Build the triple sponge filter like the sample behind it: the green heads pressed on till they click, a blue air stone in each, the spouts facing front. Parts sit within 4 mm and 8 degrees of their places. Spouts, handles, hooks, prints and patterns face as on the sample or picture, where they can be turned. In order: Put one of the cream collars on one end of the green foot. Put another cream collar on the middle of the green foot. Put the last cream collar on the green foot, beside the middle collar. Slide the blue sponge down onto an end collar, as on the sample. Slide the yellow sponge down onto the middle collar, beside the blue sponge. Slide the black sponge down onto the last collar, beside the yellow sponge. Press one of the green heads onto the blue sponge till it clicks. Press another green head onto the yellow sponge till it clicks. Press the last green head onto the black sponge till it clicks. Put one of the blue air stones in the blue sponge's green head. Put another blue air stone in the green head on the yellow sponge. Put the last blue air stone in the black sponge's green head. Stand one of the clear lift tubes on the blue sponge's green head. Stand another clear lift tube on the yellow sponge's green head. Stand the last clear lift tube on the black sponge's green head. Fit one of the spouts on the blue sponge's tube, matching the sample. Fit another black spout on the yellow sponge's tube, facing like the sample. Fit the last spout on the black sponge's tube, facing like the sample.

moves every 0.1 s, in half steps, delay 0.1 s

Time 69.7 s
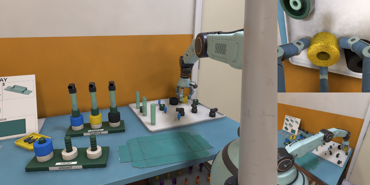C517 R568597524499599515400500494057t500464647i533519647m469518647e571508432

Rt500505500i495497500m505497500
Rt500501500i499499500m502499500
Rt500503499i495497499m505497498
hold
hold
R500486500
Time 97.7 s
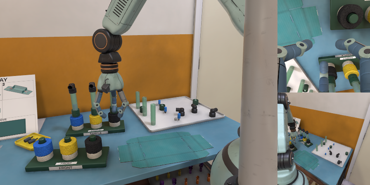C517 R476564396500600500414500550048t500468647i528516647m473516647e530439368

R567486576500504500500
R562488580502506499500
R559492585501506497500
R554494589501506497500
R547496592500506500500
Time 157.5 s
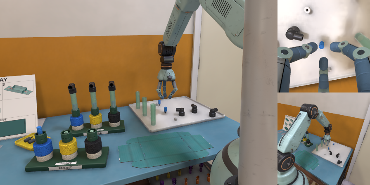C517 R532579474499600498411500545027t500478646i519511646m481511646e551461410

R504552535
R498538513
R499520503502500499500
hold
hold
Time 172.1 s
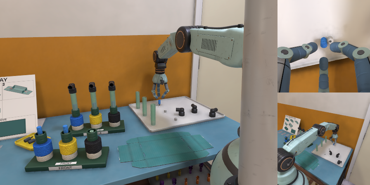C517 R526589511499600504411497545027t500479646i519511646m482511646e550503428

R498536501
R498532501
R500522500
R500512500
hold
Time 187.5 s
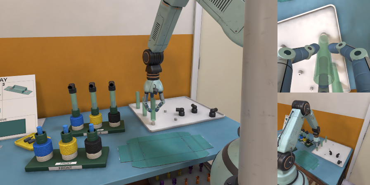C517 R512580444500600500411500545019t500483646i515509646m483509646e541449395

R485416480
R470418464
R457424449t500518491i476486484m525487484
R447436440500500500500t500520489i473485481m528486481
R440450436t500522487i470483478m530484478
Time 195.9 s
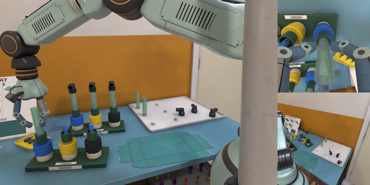C517 R410565377500600501411499545035t500475646i522513647m477513646e492477361

hold
hold
R500486500
R500468500t500500501
R500444500
R500428500
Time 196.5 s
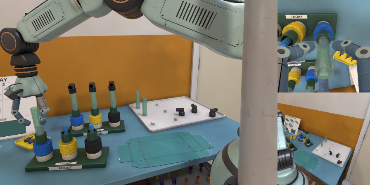C517 R410561377500600501411499545037t500474646i523513647m477513646e493474360

R500424500
R503432501
R512444511
R526456525
R546462546
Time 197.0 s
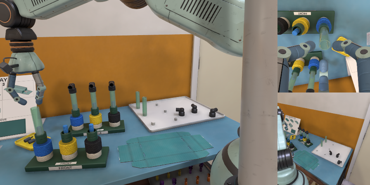C517 R412543379499600501411499545037t500474647i523513647m477513646e498467361

R562468561
R569476571
R573482574
R573486574
R575488575
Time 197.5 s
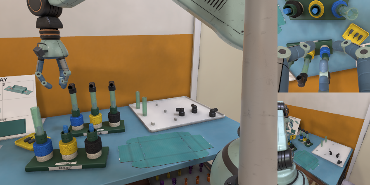C517 R429536397499600500411499545037t500474647i523513647m477513646e511454368

R575492575
R574496574499500498500
R574498574
R576498577
R576500577
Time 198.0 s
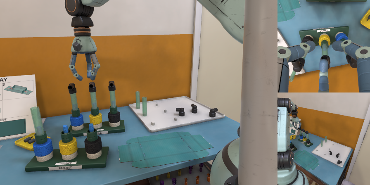C517 R449534418499600500411500545037t500474647i523513647m477513646e523448376

R575502575
R574506574
R575506575
R573510574
R573512576
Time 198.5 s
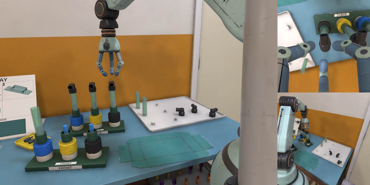C517 R469535439499600500411500545037t500474647i523513647m477513646e531446383

R575516575
R575518575
R573524574
R569532571
R569542569
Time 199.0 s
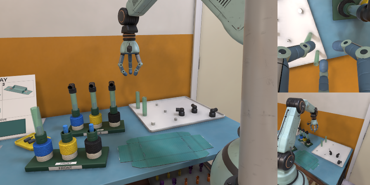C517 R489541459499600500411500545037t500474647i523513647m477513646e538450394

R565552564
R546562547
R527570529
R513578512
R506578504499500498500
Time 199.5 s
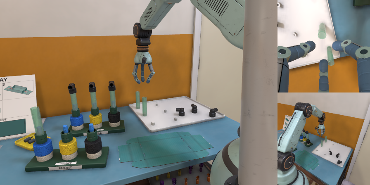C517 R501557472499600499411500545037t500474647i523513647m477513646e539459404

R500560500
R500542500
R500520500
hold
hold
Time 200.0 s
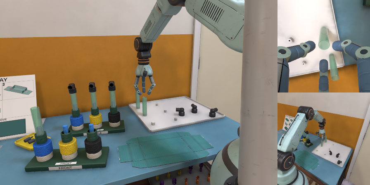C517 R502569473500600499411501545037t500474647i523513647m477513646e538463407

R499514498
R500530500
R500548500
R500558500
R500562500
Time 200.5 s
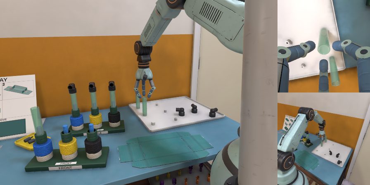C517 R502577472500600499411501545037t500474647i523513647m477513646e536468409

R500558500
R500544500
R500532500
R500516500
hold
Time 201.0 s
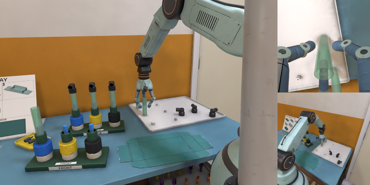C517 R502589472500600499411501545037t500474647i523513647m477513646e535474412

hold
hold
Rt500506500i496497500m503498501
hold
Rt500506500i496498500m504498500
Rt500506500i495498500m505497500
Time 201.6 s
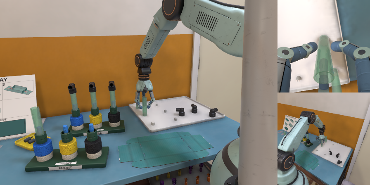C517 R502589472500600499411501545028t500480647i519511647m479512647e535474412

Rt500506500i495498500m505497500
Rt500506500i496497500m505497500
Rt500505497i494496497m506497497
Rt500515492i482489489m518489489
Rt500524485i471483479m529483479
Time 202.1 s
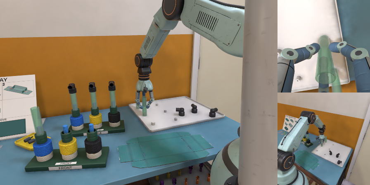C517 R502589472500600499411501545020t500484647i516509647m483510647e535474412

Rt500526484i468482476m531482476
Rm531483477
Rt500524485
hold
hold
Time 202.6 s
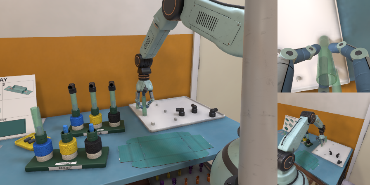C517 R502589472500600499411501545018t500486646i516509646m484510646e535474412

R500486500
R500472500
R500460500
R501450496
R500436483
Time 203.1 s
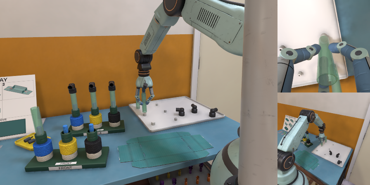C517 R502581472500600499411500545018t500486646i516509646m484510646e536469410

R500424468
R498420446500500500500
R493426426
R489434415
R485442408498500501500
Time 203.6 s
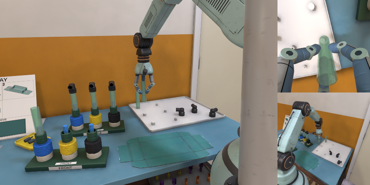C517 R501561456500600500411500545018t500486646i516509646m484510646e540450395

R478452406
R471460404
R464464402
R458470404498500501500
R452474406
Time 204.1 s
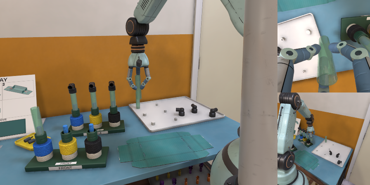C517 R493550430499600500411499545018t500486646i516509646m484510646e542438377

R449478408t500523486i468483476
R441482410
R436484414499500503500
R429488419
R424490423
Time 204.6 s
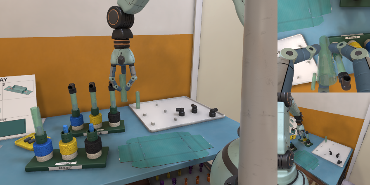C517 R477545406499600500411499545018t500486646i516509646m483510646e539434367

R419496427
R417498432
R412502437
R407506441
R406512448
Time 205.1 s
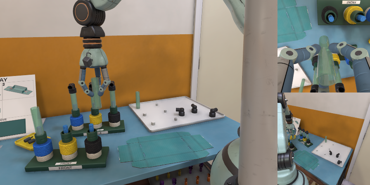C517 R454545388499600500411499545018t500486646i516509646m483510646e527439362

R404516455
R414524466
R428530476501500504500
R453532487
R479530495
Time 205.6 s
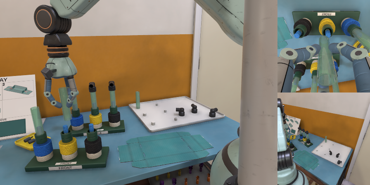C517 R434552379498600501411498545018t500486646i516509646m483509646e511451361

R496518499m532484477
hold
hold
hold
hold
R500506500t500523487i467484475
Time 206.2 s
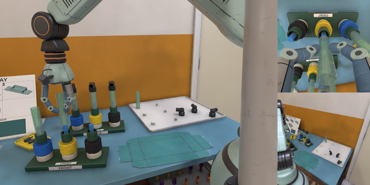C517 R433554379498600501411498545018t500486646i516509646m484510646e510451361

R498514501498500501500
R498522501
R500524500
R502522499
R500518500
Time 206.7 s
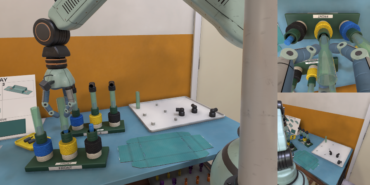C517 R433559379497600500411498545018t500486646i516510646m484510646e509453361

hold
R500504500
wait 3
R499502498
R501504497
R502506499
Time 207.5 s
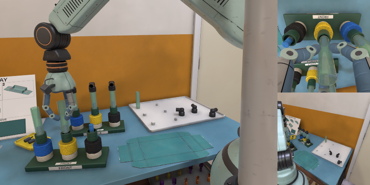C517 R433561378497600500411498545018t500486646i516510646m484510646e508454362

R500508500
R500508500
R500508500
hold
R500508500
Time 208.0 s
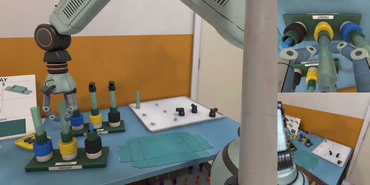C517 R433562378497600500411497545018t500486646i515510646m484510646e508454362

hold
R500506500
R500500500503500501500
R499494498504500501500
R499494498
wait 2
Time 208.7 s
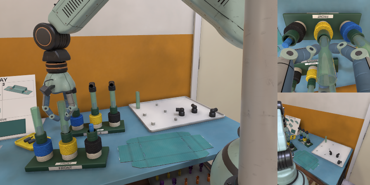C517 R433561378497600502411496545018t500486646i515510646m483510646e508454361

hold
R502502499t500522487m532484477
R502504499
R501506502
R501508502
R500508500
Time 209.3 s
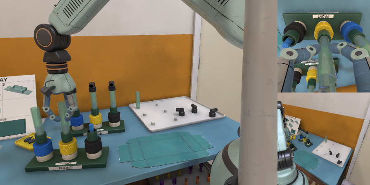C517 R433562378497600502411496545018t500486646i515510646m483510646e508454361

hold
hold
hold
R500510500
R499516498
R499518498
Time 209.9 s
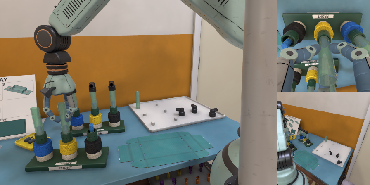C517 R433563378497600502411496545018t500486646i515510646m484510646e508454361

R499520498
R500524500
R500526500
R500526500
R500524500
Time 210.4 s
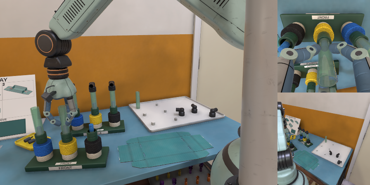C517 R433566378496600502411496545018t500486645i515510646m483510646e507456361

Rt500523486i470482478m531482478
hold
R500518500
R500512500
R500508500
R499504498
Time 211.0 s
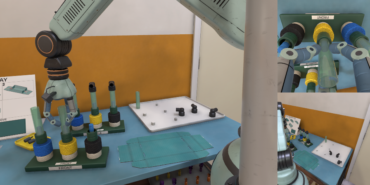C517 R433566378496600502411496545018t500486645i515510646m483510646e507456361

R499502498
R500504500
hold
hold
R500500500
R500496500
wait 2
Rt500518490i476486485m524486485
R499500498t500506497i491495496m509495496
Rt500499500i501500500m499500500
Rt500497500i503501500m498501500
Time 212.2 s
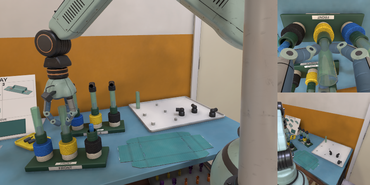C517 R433565378497600502411496545021t500485646i516510646m482510646e507455361

Rt500496500i504502500m496502500
Rt500490500i507504500m494504500
Ri505502500m494504500
Ri503501500m498501500
hold
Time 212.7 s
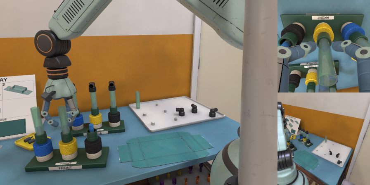C517 R433565378497600502411496545037t500474646i523513646m476514646e507455361

Rm502499500
R500498500
R500486500
R500470500
R502448499
R502432499
R500426500
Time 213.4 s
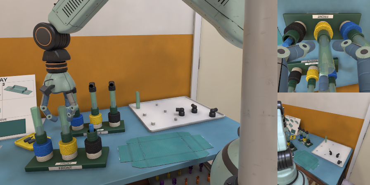C517 R433557378497600502411496545037t500474646i523513646m477513646e511451360

R501432502
R507444513
R514456527502500499500
R524466551
R536472572
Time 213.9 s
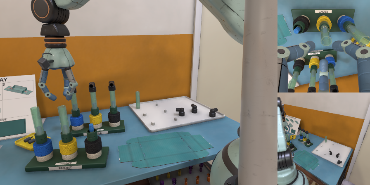C517 R435541382497600502411496545037t500474646i523513646m477513646e517446361

R543478587
R545482592503500501500
R545490592
R547492592
R548494594502500499500
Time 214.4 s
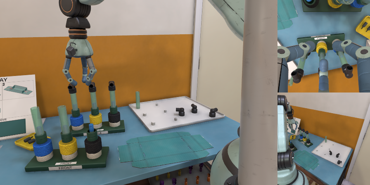C517 R447536406496600503411495545037t500474646i523513646m477513646e524444370

R545496592504500499500
R545500592
R546502594
R545504592503500501500
R548506594
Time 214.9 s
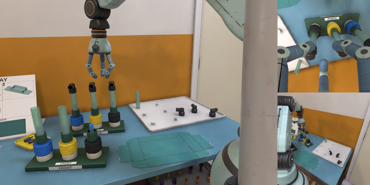C517 R459536432496600504411494545037t500474646i523513646m477513646e528447380

R547508592
R545512592504500499500
R545512592
R545514592
R547518592
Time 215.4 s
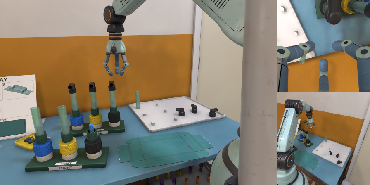C517 R471538457496600506411494545037t500474646i523513646m477513646e530454393

R547522592503500501500
R544526590504500501500
R544530589
R544536589
R540542585
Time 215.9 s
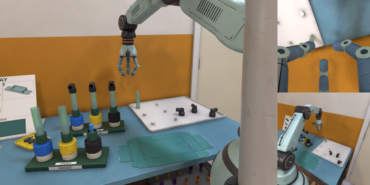C517 R483545482495600507411493544037t500474646i523513646m477513646e532469408

R538554580504500501500
R535564568
R523572547
R514574527
R504558511
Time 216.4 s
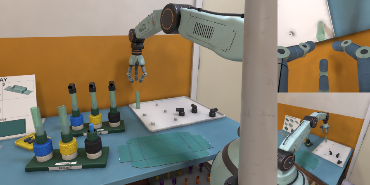C517 R491562500495600508411492544037t500474646i523513646m477513646e534489419

R501540504
R500520500
hold
hold
hold
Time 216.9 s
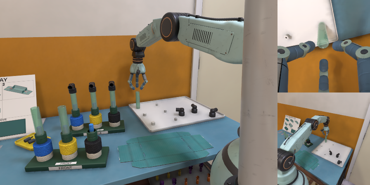C517 R491569501495599509411492544037t500474646i523513646m477513646e534491419

R500514500
R501532497
R501548497
R500558500
R498562501
